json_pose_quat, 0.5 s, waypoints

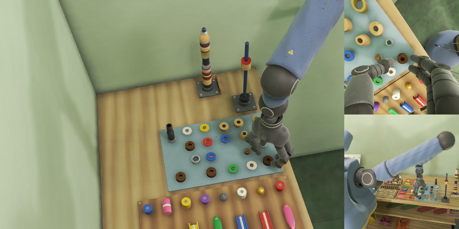R 482 -483 43, -1 1 -100, -79 61 2, 38, tips 0 -31 177, 15 30 178, -15 29 178. Base. Camera 696 201 1220, 5 -60 -80, -99 6 -11
{"arm": {"position": [0.482, -0.483, 0.043], "rotation": [0.004, 0.443, -0.896, -0.007], "gripper": 0.038, "thumb": [0.000, -0.031, 0.177], "index": [0.015, 0.030, 0.178], "middle": [-0.015, 0.029, 0.178]}, "base": [0.000, 0.000, 0.000]}

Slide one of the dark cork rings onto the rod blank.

{"arm": {"position": [0.480, -0.484, 0.019], "rotation": [0.003, 0.444, -0.896, -0.008], "index": [0.015, 0.029, 0.178]}, "base": [0.000, 0.000, 0.001]}
